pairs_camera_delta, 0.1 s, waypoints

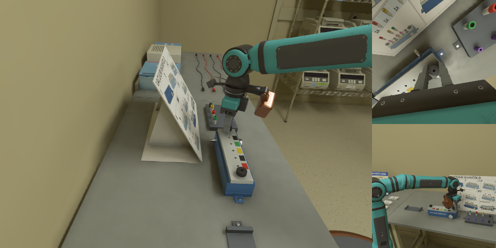R 141 11 751, -6 85 52, 40 -45 79, 25. Base. Camera 468, 6 -85 -52

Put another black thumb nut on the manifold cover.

position x=+0 y=+0 z=+0 rotation rx=-0.4 ry=+0.2 rz=-0.1 grip=+10 | base forward=+0 left=+0 turn_left=+0.0
